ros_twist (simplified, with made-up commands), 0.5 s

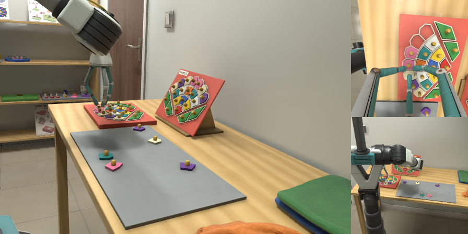R 478 -24 840, 0 -1 -100, 76 -65 1, 20, tips 0 -16 199, 15 8 199, -14 8 199. Base. Camera -68 -1098 1125, 63 73 -26, 76 -64 6

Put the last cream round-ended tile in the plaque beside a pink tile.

twist: {linear: {x: 0.002, y: -0.224, z: 0.025}, angular: {x: 0.00, y: 0.00, z: 0.00}}
gripper: {position: 0.023}
thumb: {thumb_x: 0.000, thumb_y: -0.002, thumb_z: 0.000}
index: {index_x: 0.000, index_y: 0.002, index_z: 0.002}
middle: {middle_x: -0.002, middle_y: 0.002, middle_z: 0.002}
cmd_vel: {linear: {x: 0.000, y: 0.000}, angular: {z: 0.000}}
